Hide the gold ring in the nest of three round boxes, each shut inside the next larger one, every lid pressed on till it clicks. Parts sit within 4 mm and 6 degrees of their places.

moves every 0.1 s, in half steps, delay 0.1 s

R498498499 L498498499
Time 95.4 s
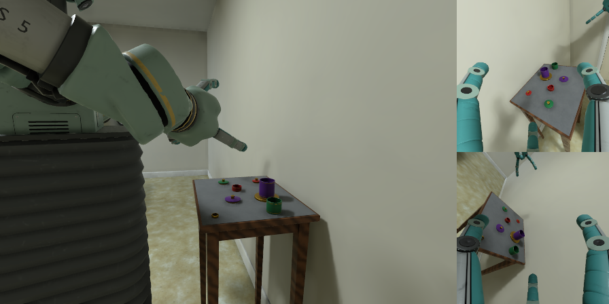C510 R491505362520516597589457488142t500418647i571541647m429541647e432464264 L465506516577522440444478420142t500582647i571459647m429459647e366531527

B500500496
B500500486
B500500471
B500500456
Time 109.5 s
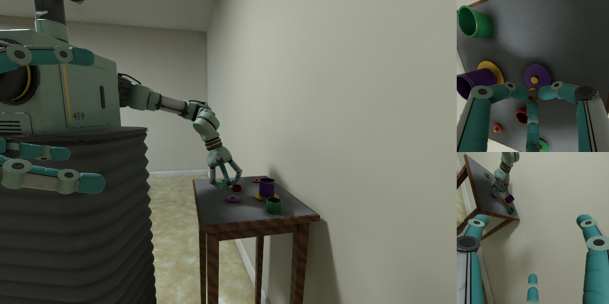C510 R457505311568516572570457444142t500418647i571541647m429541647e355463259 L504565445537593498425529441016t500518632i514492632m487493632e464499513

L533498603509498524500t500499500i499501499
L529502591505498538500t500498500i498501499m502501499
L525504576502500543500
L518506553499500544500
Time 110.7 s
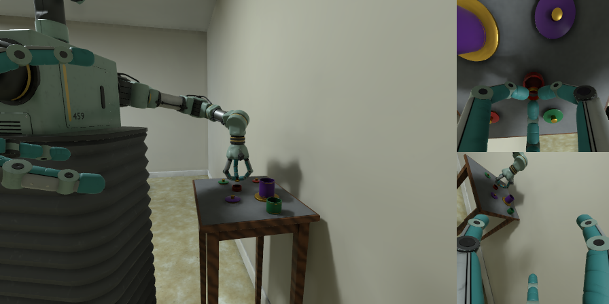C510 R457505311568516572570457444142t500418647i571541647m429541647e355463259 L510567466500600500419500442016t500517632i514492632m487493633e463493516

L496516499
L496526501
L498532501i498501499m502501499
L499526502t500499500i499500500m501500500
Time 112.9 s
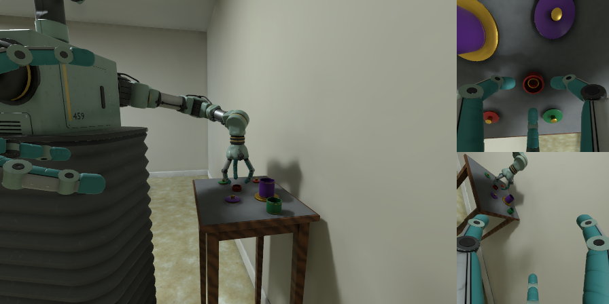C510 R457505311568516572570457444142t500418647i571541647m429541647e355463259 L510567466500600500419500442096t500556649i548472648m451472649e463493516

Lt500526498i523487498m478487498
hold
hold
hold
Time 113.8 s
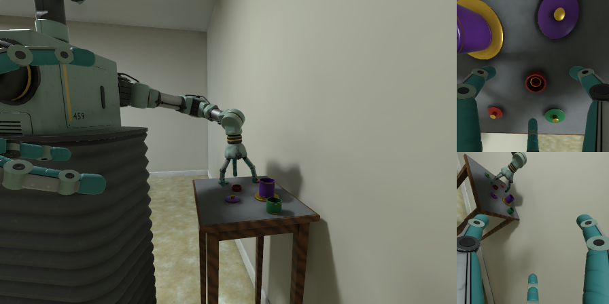C510 R457505311568516572570457444142t500418647i571541647m429541647e355463259 L511565466515599502420513442122t500568647i560466647m440465647e458492520

L519478528507500469500t500495500i490506500m509505500
L524480532504500480500t500494500i489506500m510506500
L527484534503500489500t500493500i490506500m510506500
L527488536t500492500i490506500m510506500
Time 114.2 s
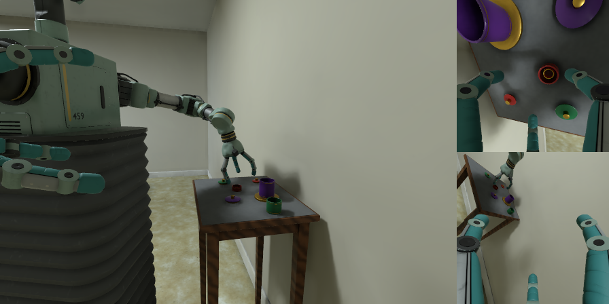C510 R457505311568516572570457444142t500418647i571541647m429541647e355463259 L515562471532595506424529442099t500561647i547473647m451472647e454491523

L529492535504500499500t500492500i490506500m510506500
L530494537t500492500i490506500m510506500
L530494537t500492500i490506500m510506500
L528496538502498499500t500492500i489506500m511506500
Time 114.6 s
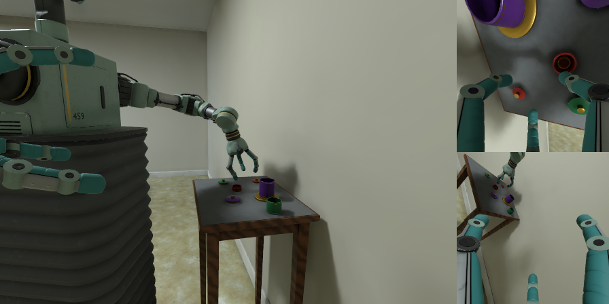C510 R457505311568516572570457444142t500418647i571541647m429541647e355463259 L520561477533594507424531443074t500551647i536480647m463479647e454490524

L530498537t500488500i489506500m511506500
L530500537503500497500t500488500i489506500m511506500
L529502535t500488500i489506500m511506500
L527506536503500497500t500488500i495503500m505503500
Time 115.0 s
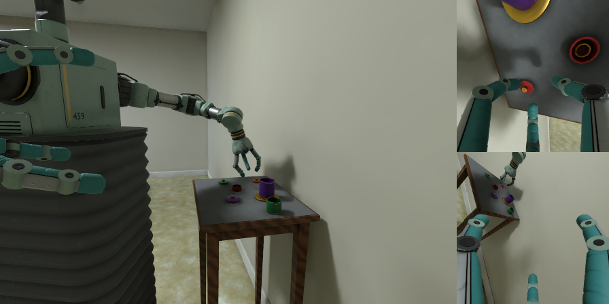C510 R457505311568516572570457444142t500418647i571541647m429541647e355463259 L526561484533594509424532443046t500538647i523487647m476486647e454490524

L527510536502498501500t500487500i496503500m505503500
L527514534498500509500t500487500i498501500
L526516532496500520500t500498499i494503498m506504498
L523518527492500529500t500497500i499500500m502501500
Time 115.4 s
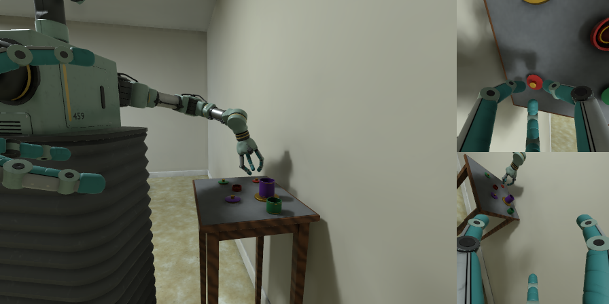C510 R457505311568516572570457444142t500418647i571541647m429541647e355463259 L531563490531595509424530443027t500523647i518490647m481489647e456491522

L518518520490500536500t500498500
L512514511487500539500t500496500
L506510507487500539500i501500500
L501504502492500528500
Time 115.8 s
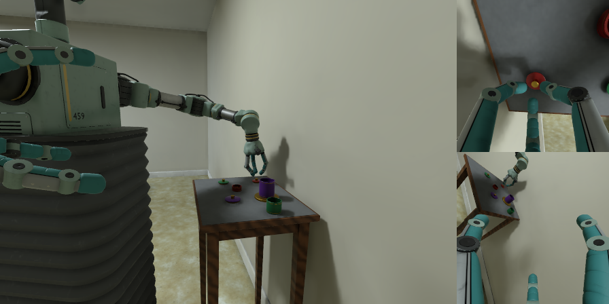C510 R457505311568516572570457444142t500418647i571541647m429541647e355463259 L534566493509600503419509442024t500520647i517490647m483490647e465491514

L500500500496500514500
hold
hold
hold
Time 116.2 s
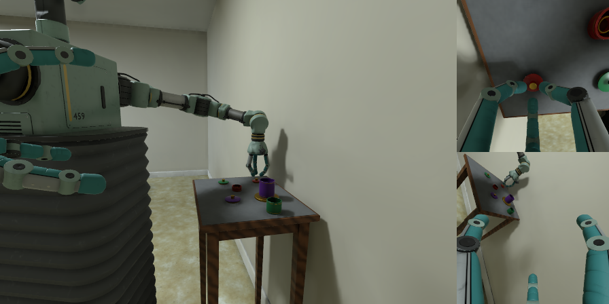C510 R457505311568516572570457444142t500418647i571541647m429541647e355463259 L534567493500600500419500442024t500520646i517490646m483490647e468491511

L498506501
L498516501i499500500m502501499
L496526501t500496498i495503498m506504497
L496528501t500497500i497501500m504502500
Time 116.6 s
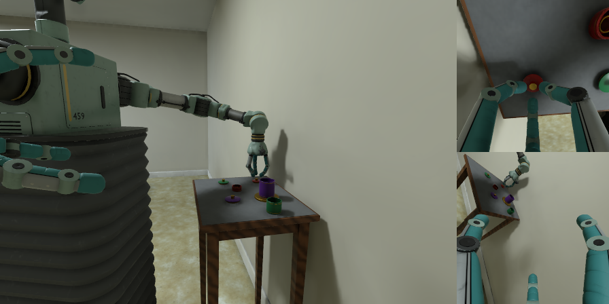C510 R457505311568516572570457444142t500418647i571541647m429541647e355463259 L534569493500600500419500441023t500520646i517490646m484490647e468492511

L496522501t500496500i496502500m503502500
L498512501m502501501
L498504501t500496500i497502500m504502500
Lt500496500i496502500m504502500
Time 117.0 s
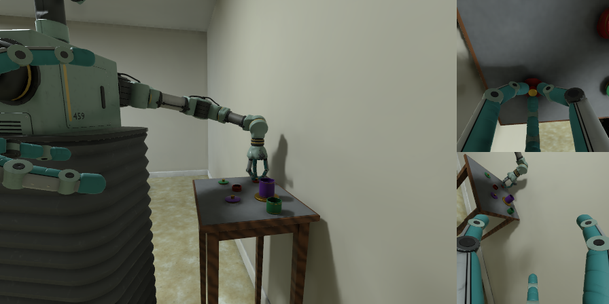C510 R457505311568516572570457444142t500418647i571541647m429541647e355463259 L533573493500600500419500442014t500515646i513492646m488493646e468494510

Lt500496500i496502500m504503500
Lt500497498i496503497m504503497
L498496501t500492495i488507492m512507492
L498492501t500486492i481511487m519511487
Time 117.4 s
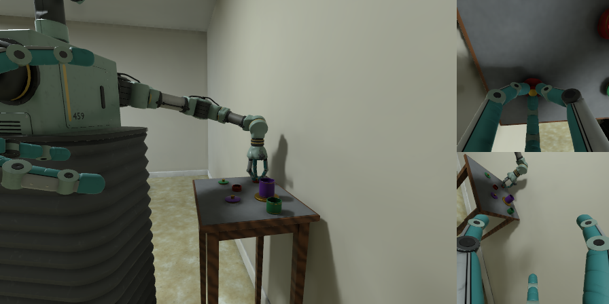C510 R457505311568516572570457444142t500418647i571541647m429541647e355463259 L533573493500600500419500441011t500514647i512493647m489494647e468494510

L498478501t500485492
L496466499501500498500
L486454488505500488500i483510489
L471450471508500477500
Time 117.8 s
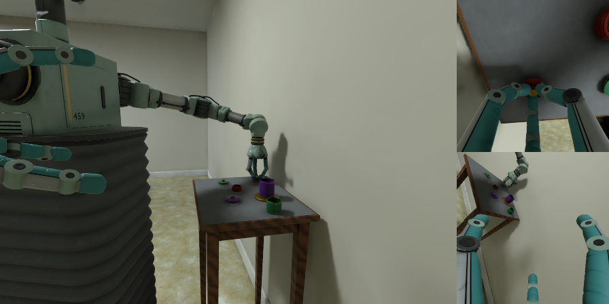C510 R457505311568516572570457444142t500418647i571541647m429541647e355463259 L533569492501600500419501442008t500513646i510494645m491495646e467492512

L449456446509500466500
L433464428508500462500
L422476413503500470500
L418486406501500481500
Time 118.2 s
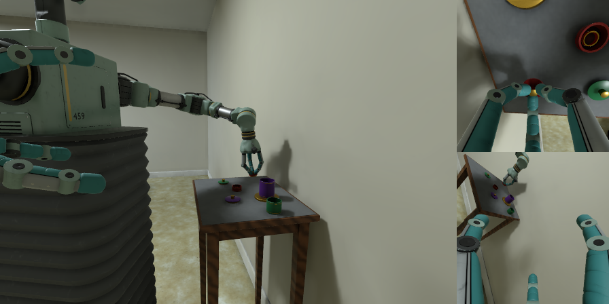C510 R457505311568516572570457444142t500418647i571541647m429541647e355463259 L525562484520598506421520442008t500513646i510494645m491494646e457489521

L426496412494500502500
L438502425492500521500
L457508448491500538500
L473512466492500542500
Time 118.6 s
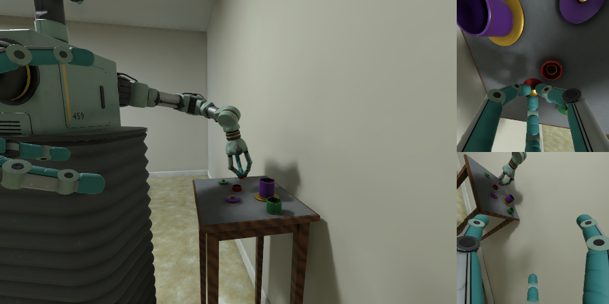C510 R457505311568516572570457444142t500418647i571541647m429541647e355463259 L513562469518598503421517441008t500513646i510494645m491495646e459490519

L484510482493500533500
hold
hold
hold
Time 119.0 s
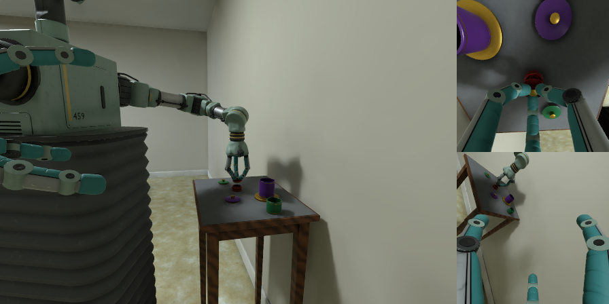C510 R457505311568516572570457444142t500418647i571541647m429541647e355463259 L510564465501600500419501441008t500513646i510494645m491494646e463490516

hold
hold
L501502502
L501506504
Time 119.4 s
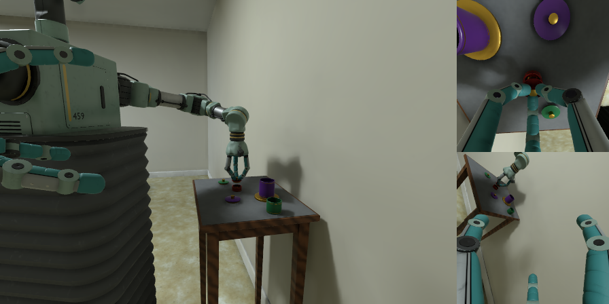C510 R457505311568516572570457444142t500418647i571541647m429541647e355463259 L510564465500600500419500441008t500513646i510494645m491494646e463490516

L501510504500502500500
L499510502
L498512501
L498512501
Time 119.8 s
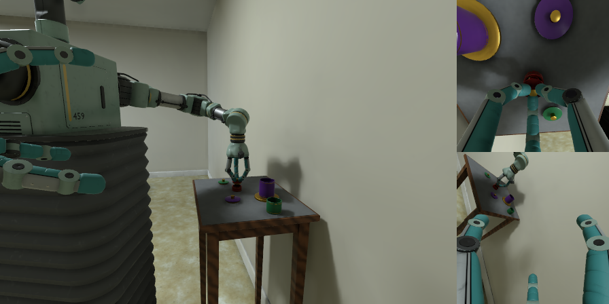C510 R457505311568516572570457444142t500418647i571541647m429541647e355463259 L510566466500600500419500442008t500513646i510494645m491494646e463491516

L498512501i484511489m517511488
L498512501
L498512501
L498512501
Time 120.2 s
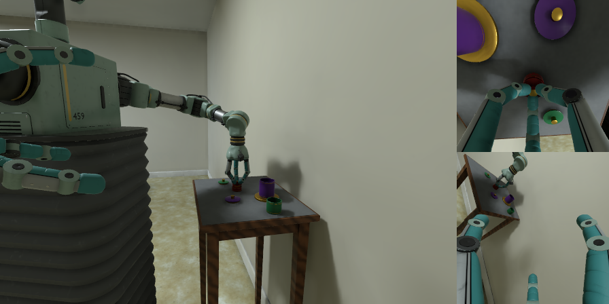C510 R457505311568516572570457444142t500418647i571541647m429541647e355463259 L510568465500600500419500442008t500513646i511494645m491495645e463492515

L498510501
L499510502
L499514502
L499520502
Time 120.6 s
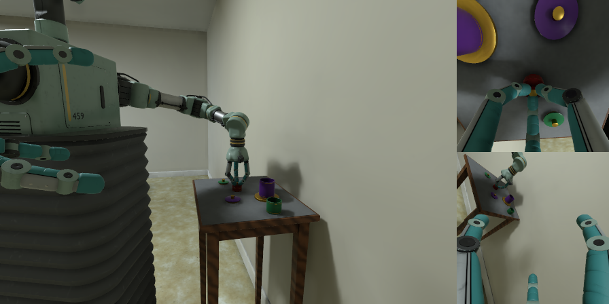C510 R456505311568515572570457444142t500418647i571541647m429541647e355463259 L510569465500600500419500442008t500513646i511494645m491495645e463493515

L499524502
L499528502i482510488m518510488
L501500502
hold
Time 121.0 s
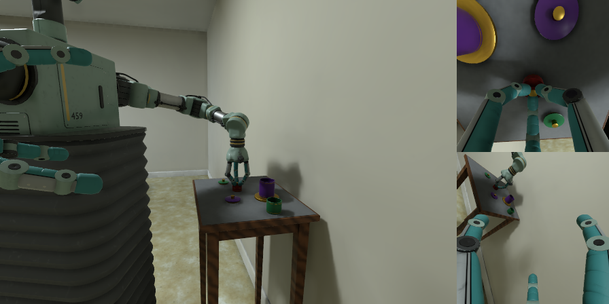C510 R456505311568515572570457443142t500418647i571541647m429541647e355464259 L510570465500600500419500442008t500513645i510494645m491494645e463493515

hold
hold
L497500503
hold
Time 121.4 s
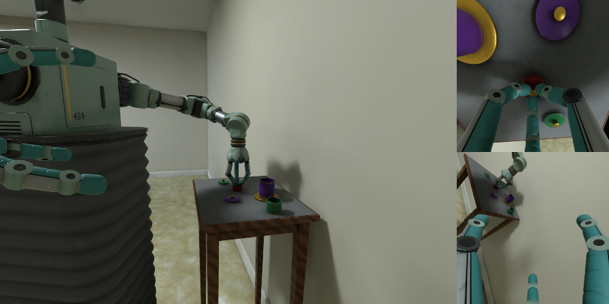C510 R457505311568516572570457444142t500418647i571541647m429541647e355463259 L510570465500600500419500442008t500513645i510494645m491494645e464493515

L497498503
L496494501
L496486501
L496476501
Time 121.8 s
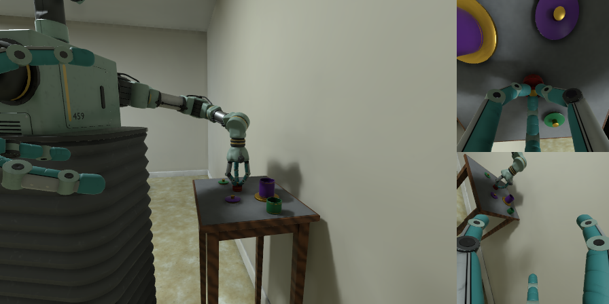C510 R457505311568516572570457444142t500418647i571541647m429541647e355463259 L510569465500600500419500442008t500513645i510494645m491494645e463493515

L498462501
L501450496
L509438483
L522428460
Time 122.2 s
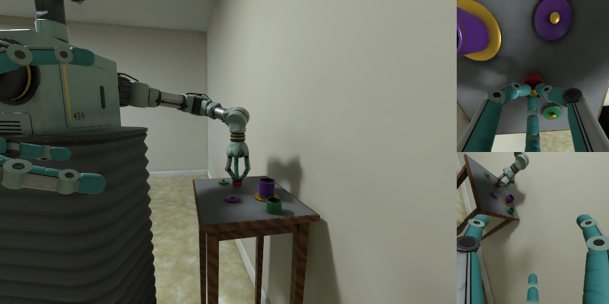C510 R457505311568516572570457444142t500418647i571541647m429541647e355463259 L511562465500600500419500442008t500513646i510494645m491494645e464489516

L534428438
L544438418
L552450407
L556464400
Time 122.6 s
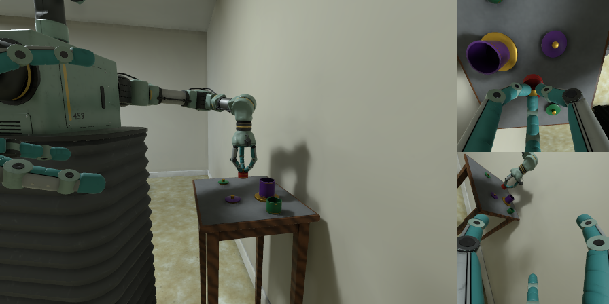C510 R457505311568516572570457444142t500418647i571541647m429541647e355463259 L518551452500600500419500442008t500513646i510494645m491494645e473484505

L557474397
L558486395
L559496397
L558506399
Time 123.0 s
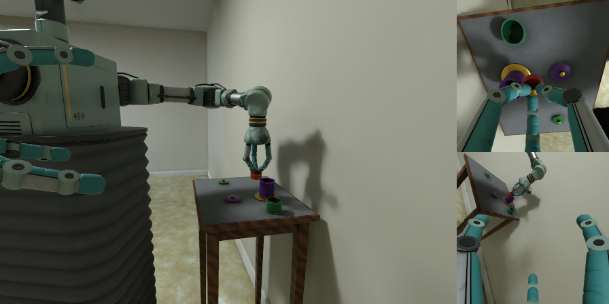C510 R457505311568516572570457444142t500418647i571541647m429541647e355463259 L528548433500600500419500442008t500513646i510494645m491494645e484482487

L552514407
L542524423i483511489m517511488
L531530443
L519530465
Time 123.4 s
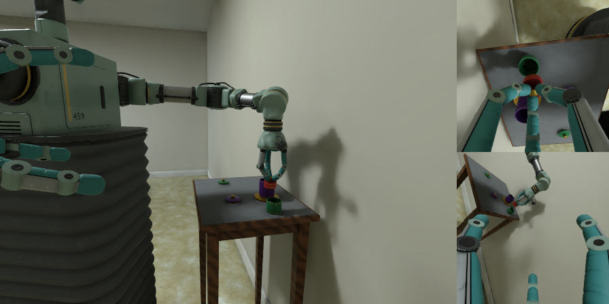C510 R457505311568516572570457443142t500418647i571541647m429541647e355463259 L537552418500600500419500442008t500513646i510494645m491495645e489485470

L509522483
L501512496
hold
L499498502
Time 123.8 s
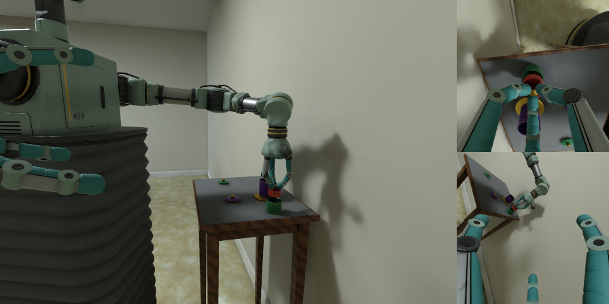C510 R457505311568516572570457444142t500418647i571541647m429541647e355463259 L538555416500600500419500442008t500513646i510494645m491495645e490487467

hold
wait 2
L497504503t500487494i486509491m515510491
L497510505t500490495i489507493m511508493
L497516505t500492496i492506495m508506495
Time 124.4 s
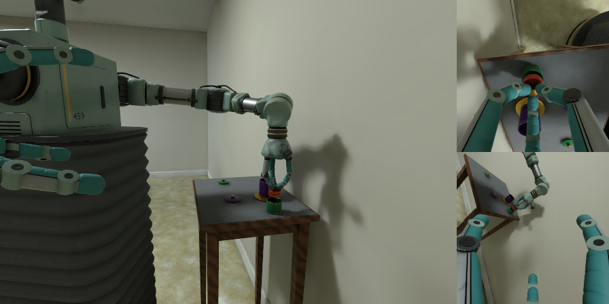C510 R457505311568516572570457443142t500418647i571541647m429541647e355463259 L538556416500600500419500442008t500514646i510494645m490495646e490488467

L499516504t500494497i494505497m507505496
L499518502t500495497i495504497m506504497
L499518502t500495498i496503498m505503498
L498518501t500496498m504502498
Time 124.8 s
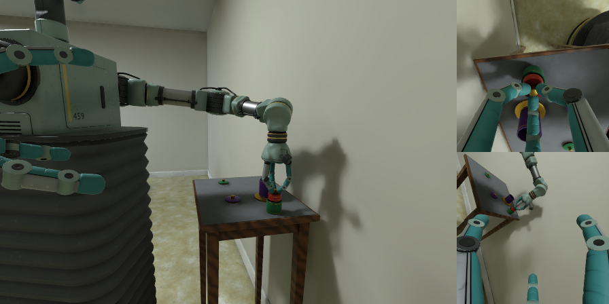C510 R457505311568516572570457444142t500418647i571541647m429541647e355463259 L538559416500600500419500442010t500514646i511494646m490495646e490489466

L498518501i497502498
L498520501m503502498
L497522503
L497520503t500497499i497502499
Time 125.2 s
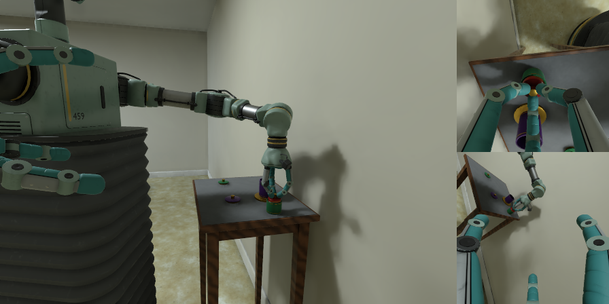C510 R457505311568516572570457444142t500418647i571541647m429541647e355463259 L538564416500600500419500442010t500514646i512494646m490494646e489492466

L499514502t500498499i498502499m502502499
L498508501t500499500i499501500m501501500
L498504501t500501500i501500500m499500500
Lt500502500i501499500m499499500
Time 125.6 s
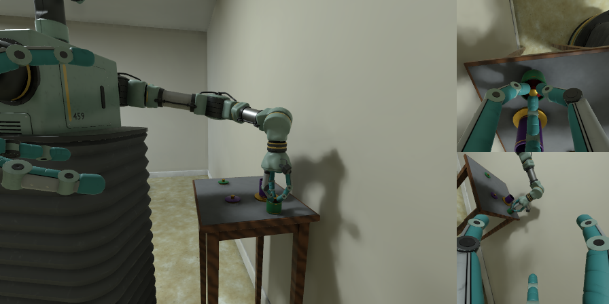C510 R457505311568516572570457444142t500418647i571541647m429541647e355463259 L538566416500600500419500442012t500515646i512493646m489494647e489494465

hold
hold
Li501499500
Li502499500
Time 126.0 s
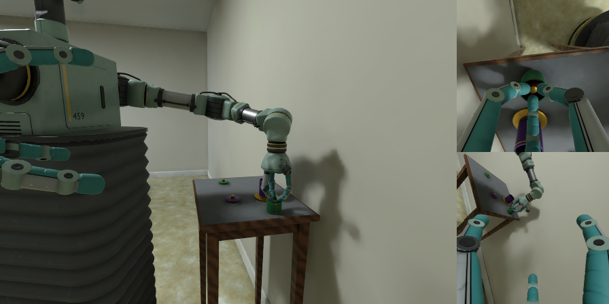C510 R457505311568516572570457444142t500418647i571541647m429541647e355463259 L538566416500600500419500442013t500516646i513493645m488493646e489494465

hold
L497490503
L497482503499498498500t500502500i503498501m498499500
L494472508497498489500e496498528
L488466516495500476500t500503500i503498501m495497500
L475462537492500465500
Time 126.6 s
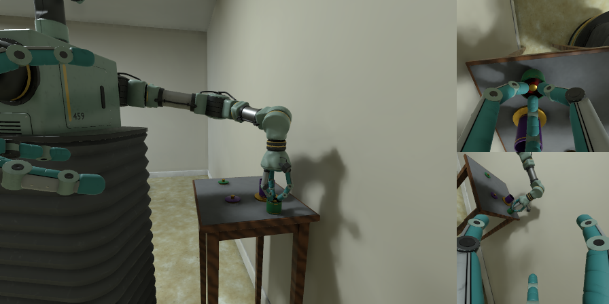C510 R457505311568515572570457443142t500418647i571541647m429541647e355463259 L538563416504600499419503441017t500518646i515492646m487492646e488493470

L461460558492500459500
L447462582493500456500i501499500
L434468599498500459500
L428476607502500466500
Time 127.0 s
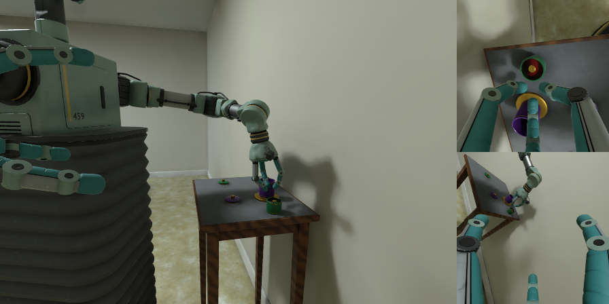C510 R457505311567515572570457444142t500418647i571541647m429541647e355463259 L532557427528596495422520441023t500519646i517490646m483490646e480491494

L426484610505498475500
L427490612507498489500
L427496613510498497500
L429498613511498503500
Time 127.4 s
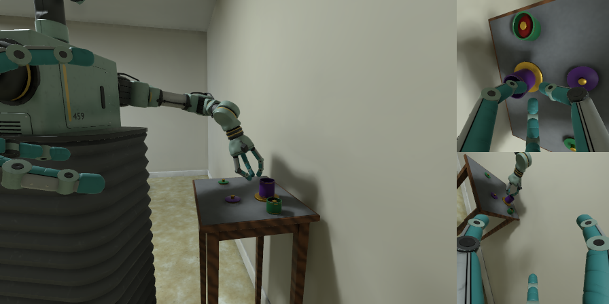C510 R457505311568515572570457444142t500418647i571541647m429541647e355463259 L520554446541591498426532441023t500519646i517490646m483490646e466489513

L429504613512498505500
L431510612512498505500
L431516612512498507500
L433524610510498518500
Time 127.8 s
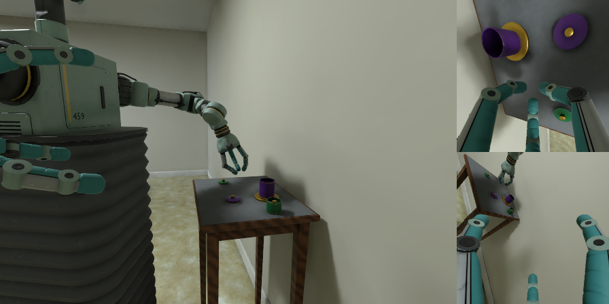C510 R457505311568516572570457444142t500418647i571541647m429541647e355463259 L508556466540592505426535443023t500519646i517490646m483490646e451487526

L437530604503498532500
L449538588496498541500
L464540567490498545500
L479538542488500543500
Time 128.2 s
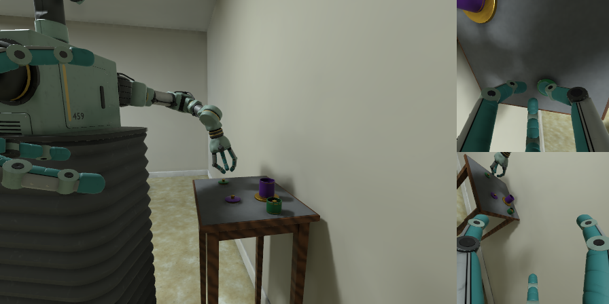C510 R457505311568516572570457444142t500418647i571541647m429541647e355463259 L498562484522597507421522442023t500519646i517490646m483490646e441486532

L490532524487500539500
L497520509489500526500
hold
hold
